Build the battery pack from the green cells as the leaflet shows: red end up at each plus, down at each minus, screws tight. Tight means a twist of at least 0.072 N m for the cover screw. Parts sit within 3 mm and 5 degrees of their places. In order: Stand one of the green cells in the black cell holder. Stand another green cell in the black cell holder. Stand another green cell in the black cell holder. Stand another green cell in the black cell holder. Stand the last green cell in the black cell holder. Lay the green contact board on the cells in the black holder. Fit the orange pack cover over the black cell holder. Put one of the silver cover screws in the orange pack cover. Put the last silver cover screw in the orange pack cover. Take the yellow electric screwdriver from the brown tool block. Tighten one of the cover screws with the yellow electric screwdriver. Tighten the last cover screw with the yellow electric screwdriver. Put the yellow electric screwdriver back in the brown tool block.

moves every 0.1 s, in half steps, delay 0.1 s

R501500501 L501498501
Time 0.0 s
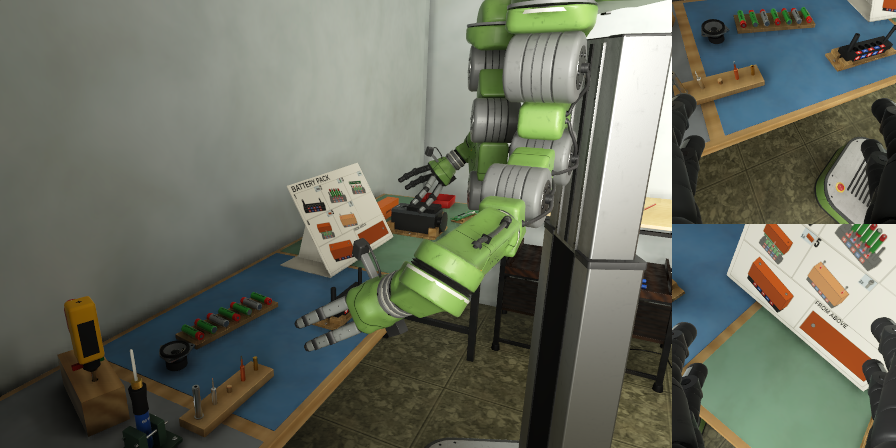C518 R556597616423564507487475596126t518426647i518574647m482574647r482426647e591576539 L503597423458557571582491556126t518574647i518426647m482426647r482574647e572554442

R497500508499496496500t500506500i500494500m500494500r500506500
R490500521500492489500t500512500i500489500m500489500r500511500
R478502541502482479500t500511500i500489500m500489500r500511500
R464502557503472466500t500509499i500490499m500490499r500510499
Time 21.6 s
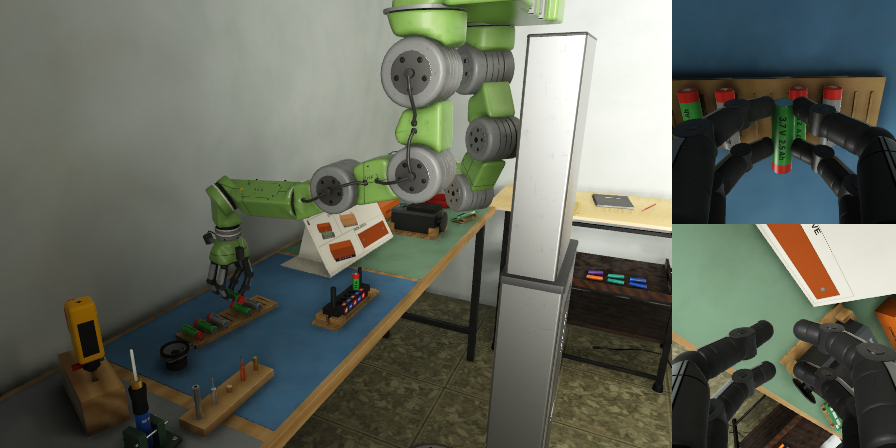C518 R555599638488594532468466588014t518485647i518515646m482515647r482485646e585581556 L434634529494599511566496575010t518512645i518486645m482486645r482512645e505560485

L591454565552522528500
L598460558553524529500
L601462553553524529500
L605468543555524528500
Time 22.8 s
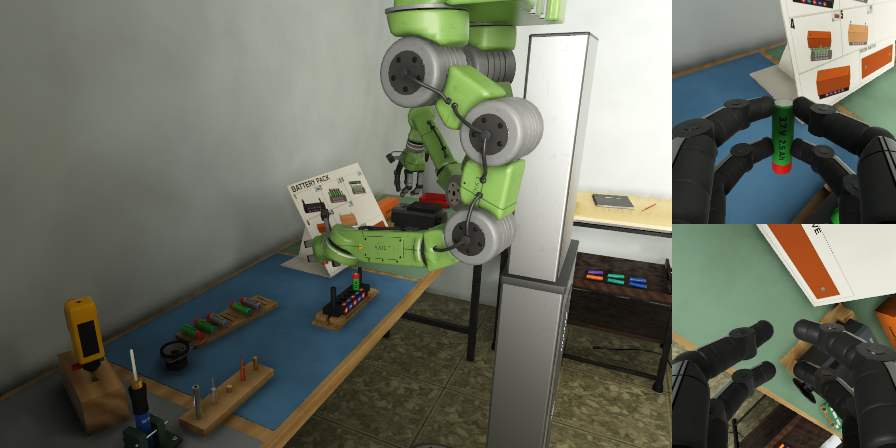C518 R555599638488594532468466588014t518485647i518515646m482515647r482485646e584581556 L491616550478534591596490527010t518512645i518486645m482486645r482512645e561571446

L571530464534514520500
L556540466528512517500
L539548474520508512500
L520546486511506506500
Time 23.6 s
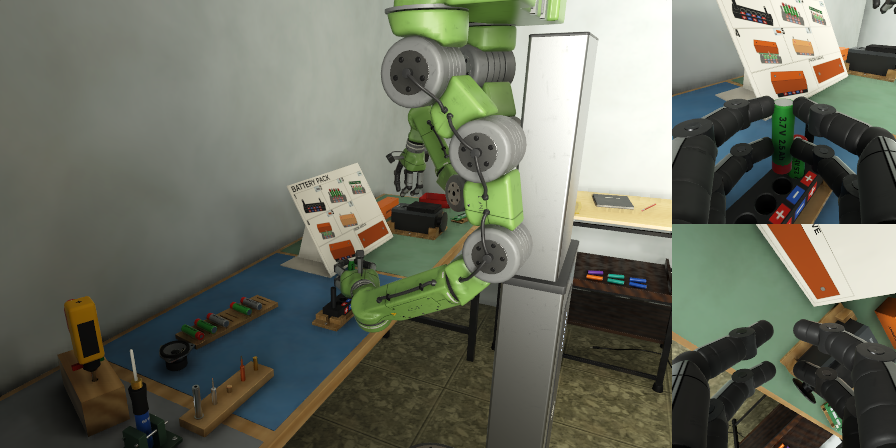C518 R555599638488594532468466588014t518485647i518515646m482515647r482485646e584581556 L508627542486505599599501514010t518512645i518486645m482486645r482512645e568578445

hold
L500510500
L500522500
L501532499
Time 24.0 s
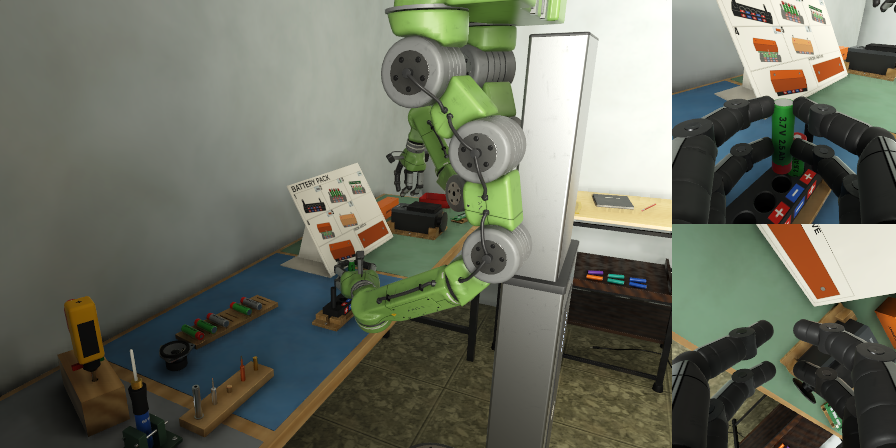C518 R555599638488594532468466588014t518485647i518515646m482515647r482485646e584581556 L508629542486506599599500514010t518512645i518486645m482486645r482512645e567578445

L501536499
L500532497
L499524499
L500512500500498500500
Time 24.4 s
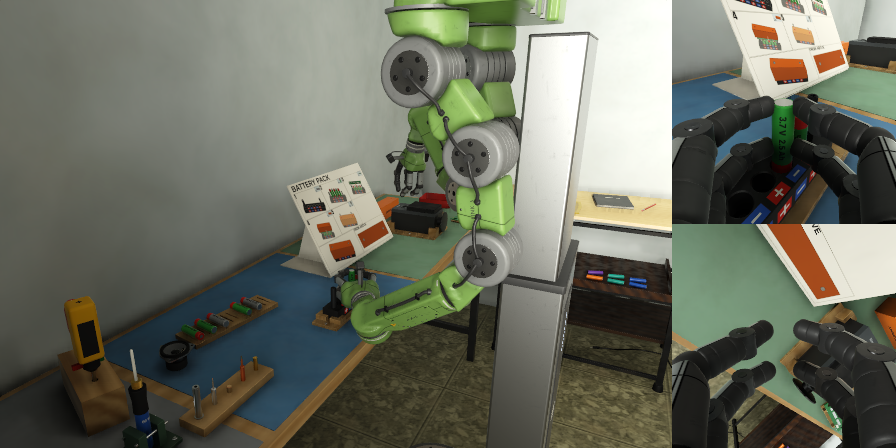C518 R555599638488594532468466588014t518485647i518515646m482515647r482485646e584581556 L508635542486505599599500514010t518512645i518486645m482486645r482512645e564581447

hold
hold
hold
hold
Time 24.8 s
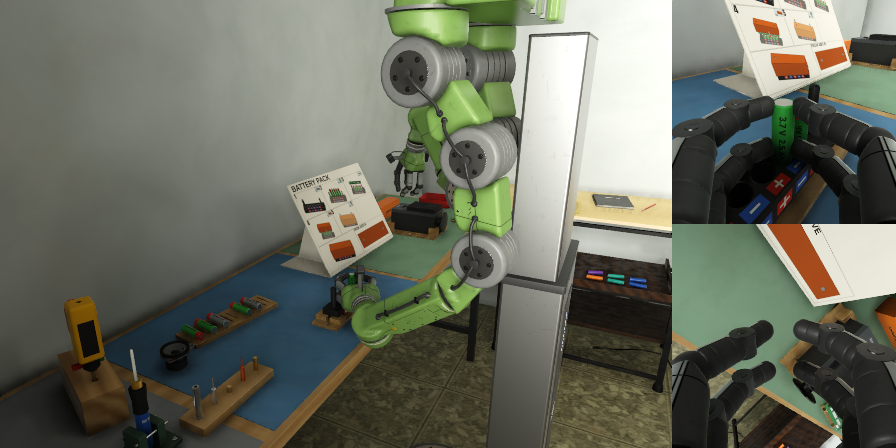C518 R555599638488594532468466588014t518485647i518515646m482515647r482485646e584581556 L508637542486505599599500514010t518512645i518486645m482486645r482512645e563581447

hold
hold
L500500500
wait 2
Lt500483491i500526487m500526487r500475487
Lt500500501i500501500m500501500r500499500
Lt500501500i500499500m500499500r500501500
Lt500501500i500499500m500499500r500501500
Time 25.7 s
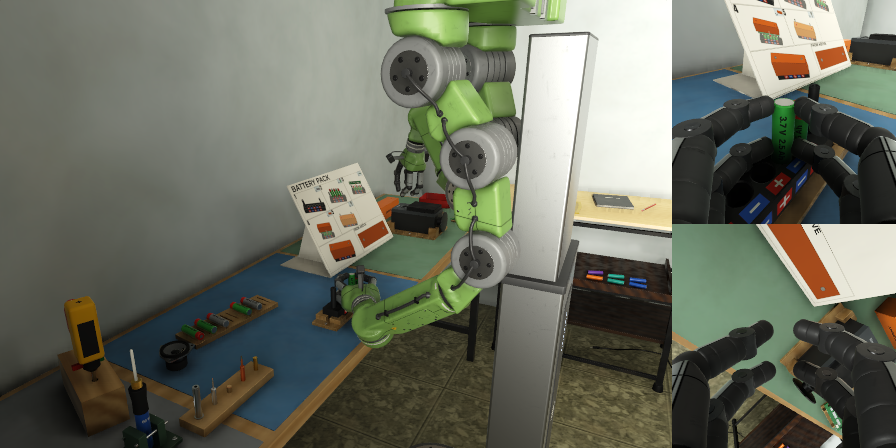C518 R555599637488594532468466588014t518485647i518515646m482515647r482485646e584581556 L508637542486506599599500514014t518514646i518485646m482484646r482513645e563581447

Lt500501499i500499500m500499500r500501500
Li500499500m500499500r500501500
Lt500501499i500499499
Lm500499499r500501499
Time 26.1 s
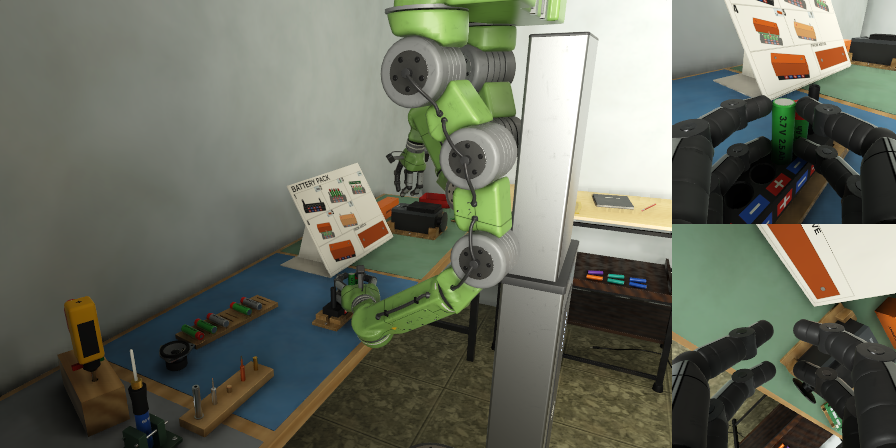C518 R555599638488594532468466588014t518485647i518515646m482515647r482485646e584581556 L508637542486505599599500514017t518516646i518483646m482483646r482515645e563581447

L499494499
L499482499
L500462500m500501500
L501440499i500500501m500500501r500500501
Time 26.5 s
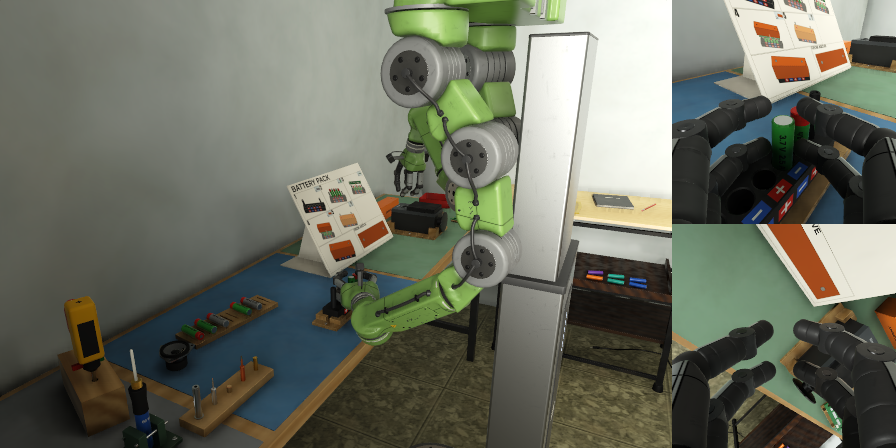C518 R555599638488594532468466588014t518485647i518515646m482515647r482485646e584581556 L508635542486506599599500515018t518516645i518483645m482482645r482516645e564581447

L494430503497500497500t500502501i500498501m500498501r500503502
L481432510490498493500t500497500i500506499m500505499r500496500
L467448518482496490500t500501501i500500501m500500501r500501501
L453468523472494485500t500497499i500506498m500506498r500494498
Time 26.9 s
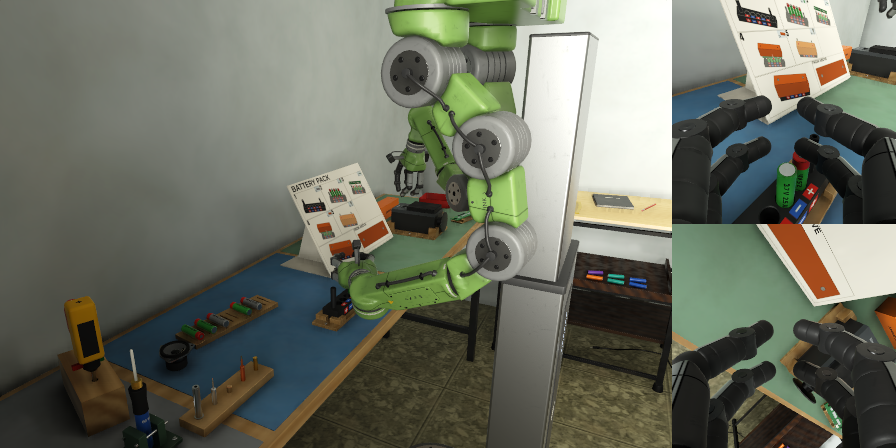C518 R555599638488594532468466588014t518485647i518515646m482515647r482485646e584581556 L506622544485511598599498515016t518516645i518484645m482483646r482516646e569576444

L442484526466492482500t500502501i500497501m500498501r500502501
L437492522464490482500
L438498516462488481500e460494525
L436502509459486481500e456498529
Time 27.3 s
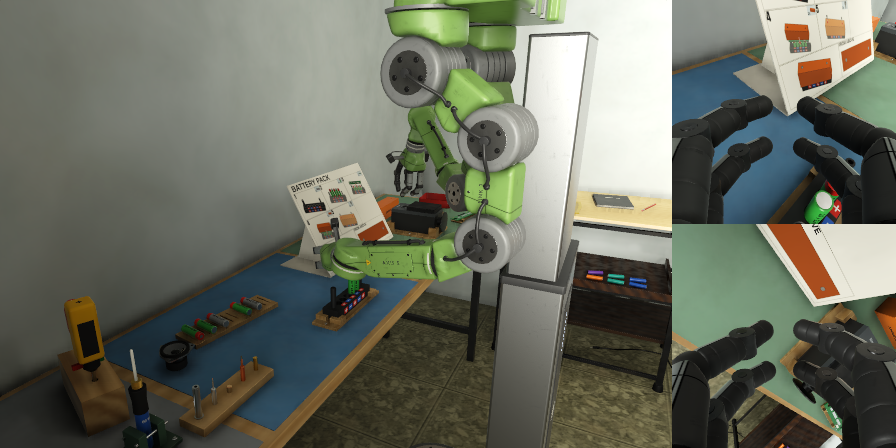C518 R555599638488594532468466588014t518485647i518515646m482515647r482485646e584581556 L494619549483535592597491522018t518517646i518483646m482483646r482516646e564574446

Re500498497 L431506503456484481500r500501500e448494539
L424510496454482478500
L417514489449480477500
L411518480447476476500
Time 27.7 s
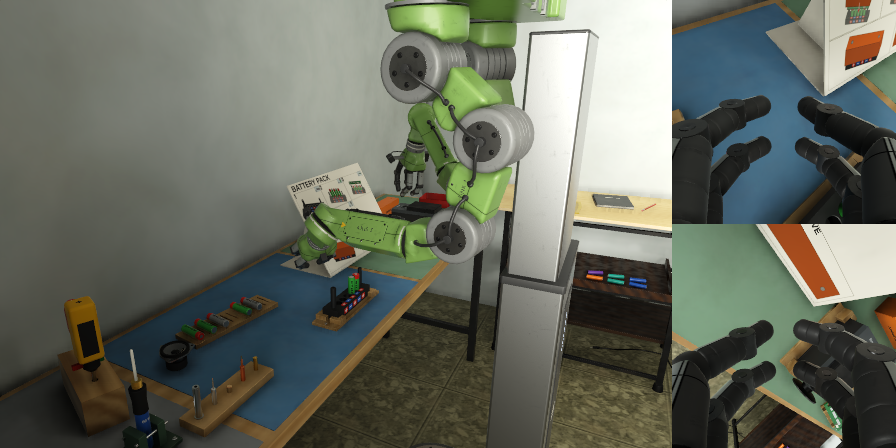C518 R555599638488594532468466588014t518485647i518515646m482515647r482485646e585580556 L480621549481563575592485536020t518517646i518482646m482482647r482517646e554573453

L406522474445474475500
L404526467445472475500
L402528462447470474500
L402530459447468474500
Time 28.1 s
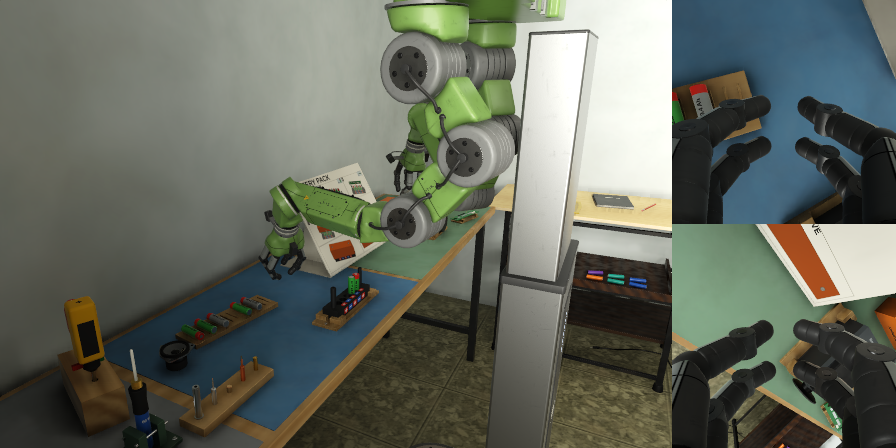C518 R555599638488594532468466588014t518485647i518515646m482515647r482485646e585581556 L460627542484589543581487557020t518517646i518482646m482482647r482518646e535571468

L402530459451470475500
L409532460455472477500
L426526466465478481500
L448516475475484488500
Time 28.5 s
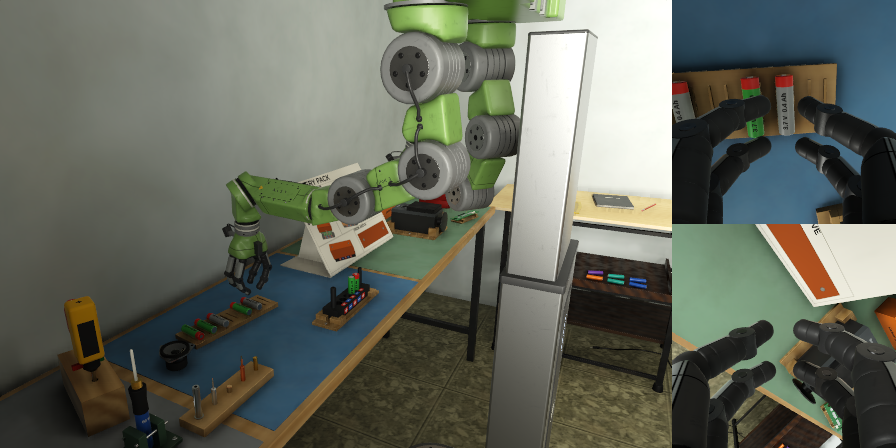C518 R555599638488594532468466588014t518485647i518515646m482515647r482485646e585581556 L441634533496599509566496575020t518517646i518482646m482482647r482518646e511564484

L472510485485490493500
L490504493
hold
hold
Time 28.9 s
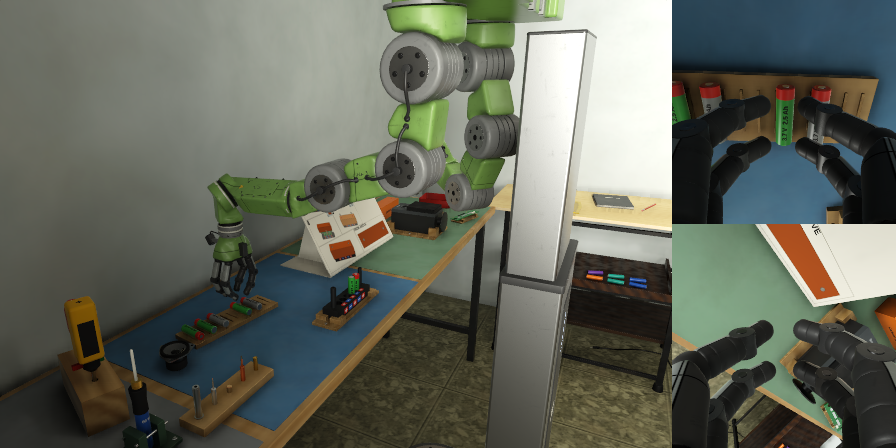C518 R555599638488594532468466588014t518485647i518515646m482515647r482485646e585581556 L435636531500600500561500579020t518517646i518482646m482482647r482518646e499560490

hold
hold
L500510500
L501522499
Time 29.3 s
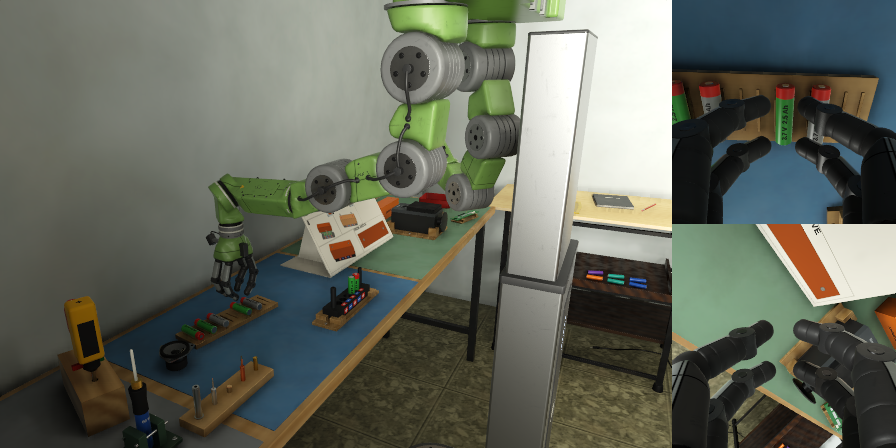C518 R555599638488594532468466588014t518485647i518515646m482515647r482485646e585581556 L435636531500600500561500579020t518517646i518482646m482482647r482518646e499560490

L503534500
L503538500500500500500
L501532499
L501522499
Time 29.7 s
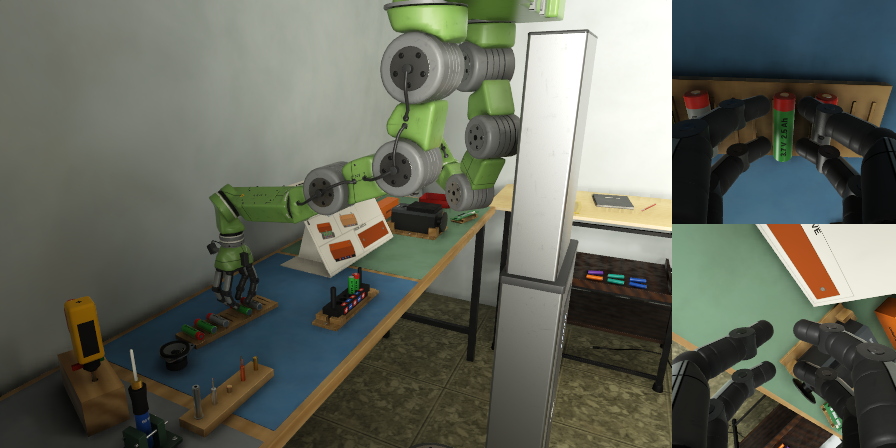C518 R555599638488594532468466588014t518485647i518515646m482515647r482485646e585581556 L435643531501600499562500579020t518517646i518482646m482482647r482518646e498561491

L500516500500500500500
L501516499t500498500i500502500m500503500r500498500
L503514497t500495500i500505500m500505500r500497501
Lm500505500r500503501
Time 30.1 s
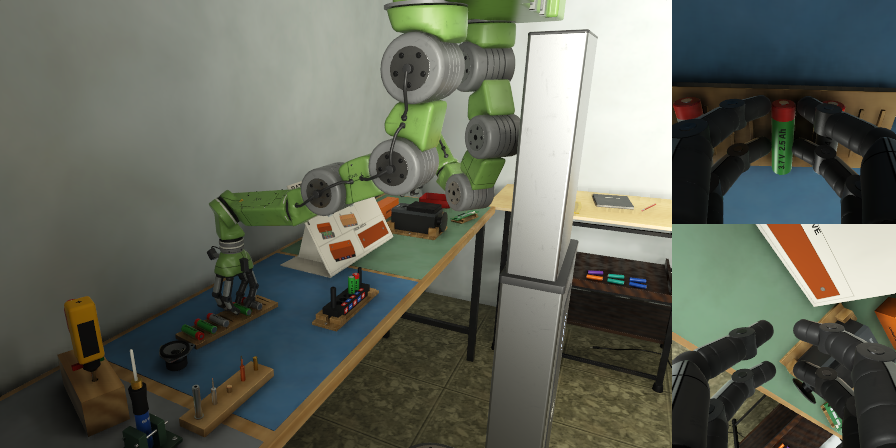C518 R555599638488594532468466588014t518485647i518515646m482515647r482485646e585581556 L435646531501600499562500579018t518516646i518483646m482483647r482514645e497562492

Lt500499500i500501500m500501500r500502501
L503512497t500487494i500519491m500520491r500483492
Lt500475486i500536478m500537478r500466480
Lt500466478i500546466m500547465r500456468
